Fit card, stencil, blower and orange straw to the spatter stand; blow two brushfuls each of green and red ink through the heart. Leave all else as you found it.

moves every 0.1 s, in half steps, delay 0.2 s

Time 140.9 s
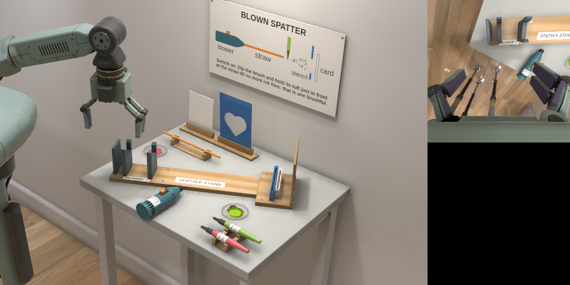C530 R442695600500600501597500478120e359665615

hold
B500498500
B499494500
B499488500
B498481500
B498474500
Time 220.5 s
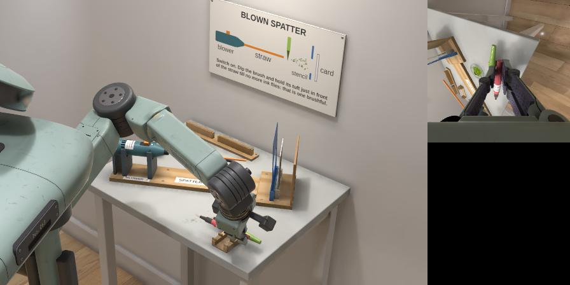C530 R517725537511585552453550427012e450668574

R501524499
R501516501
hold
hold
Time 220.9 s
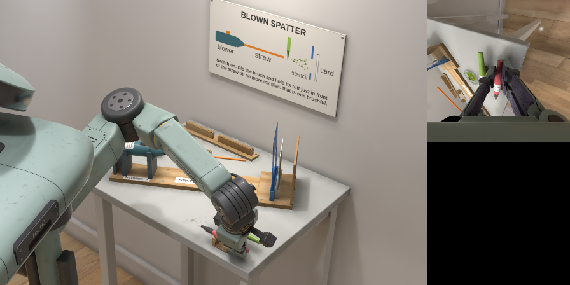C530 R517731535509585551449548429012e454670573

R500502500500500500510
R500502500500500500508
hold
hold
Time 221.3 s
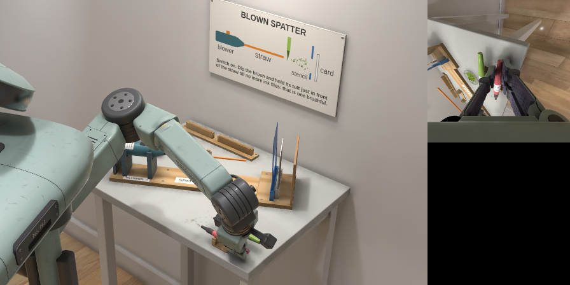C530 R517731535509585552449549429014e454671573

hold
hold
R497480491500498500497
R492460486500496497500
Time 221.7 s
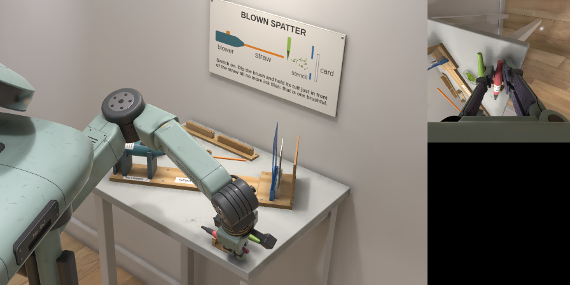C530 R517731535509585552449549429021e454671573

R482452501497486491500
R470456526495472486500
R458456551493458481500
R451456564492452477500
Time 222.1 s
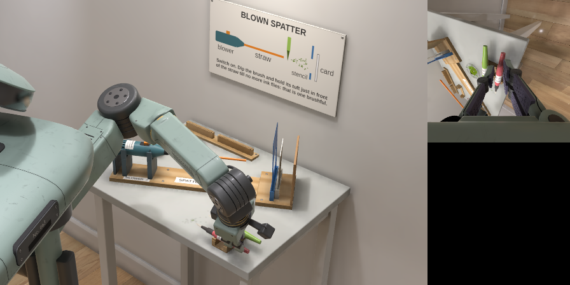C530 R514724535509585551456550425018e452668572

R446460571493448476500e410494536
R445464575493448476500e412502532
R443468577492446474500
R443472577492446474500
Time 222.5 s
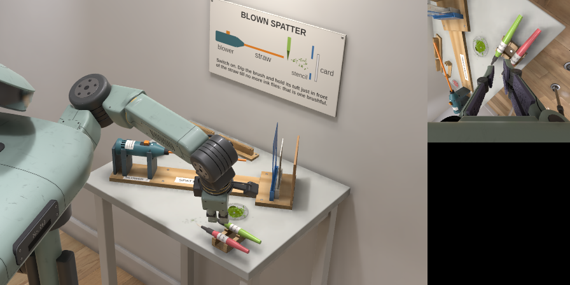C530 R505716546507587549488550414018e437665579

R440474579493446476500
R439478581493448476500
R439482581493448476500e397502502
R439484584492448474500e391494491
